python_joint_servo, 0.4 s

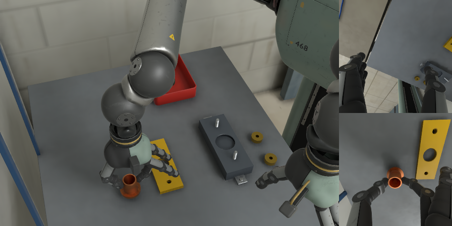R joints 119 7 -130 67 -67 40 -10, 650 -105 57, 1 0 -100, -93 36 -1, 25, tips 0 -23 145, 23 96 134, 0 20 146, -23 96 135. L joints 144 27 -129 99 -75 44 -119, 524 200 183, 0 0 -100, 0 -100 0, 126, tips 0 76 145, 23 -74 147, 0 -74 147, -23 -74 147. Torso joints 603. Base. Camera 915 284 785, -47 -48 -74, -73 68 2
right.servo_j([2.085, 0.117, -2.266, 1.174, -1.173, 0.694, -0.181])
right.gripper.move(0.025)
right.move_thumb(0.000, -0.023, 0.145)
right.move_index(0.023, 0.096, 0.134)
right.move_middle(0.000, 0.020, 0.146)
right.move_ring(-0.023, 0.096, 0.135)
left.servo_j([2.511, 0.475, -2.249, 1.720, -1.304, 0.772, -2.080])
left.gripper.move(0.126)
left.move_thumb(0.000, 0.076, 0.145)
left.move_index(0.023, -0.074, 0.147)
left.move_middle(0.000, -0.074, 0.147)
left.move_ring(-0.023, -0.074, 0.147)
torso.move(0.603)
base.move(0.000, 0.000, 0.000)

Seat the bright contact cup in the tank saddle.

right.servo_j([2.202, 0.250, -2.123, 1.544, -1.209, 0.604, 0.048])
right.gripper.move(0.010)
right.move_thumb(0.000, -0.009, 0.140)
right.move_index(0.023, 0.089, 0.140)
right.move_middle(0.000, -0.002, 0.137)
right.move_ring(-0.023, 0.087, 0.141)
left.servo_j([2.509, 0.476, -2.249, 1.722, -1.302, 0.769, -2.078])
torso.move(0.604)
